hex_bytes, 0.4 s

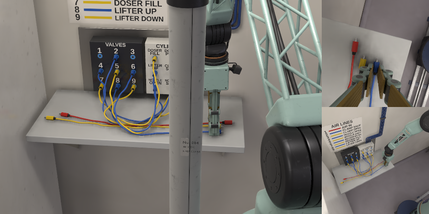R 164 833 1397, 4 100 0, 0 0 -100, 13. Camera 856, -1 48 88, 100 1 0

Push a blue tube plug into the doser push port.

7CF7D85BE80C81770BFF6
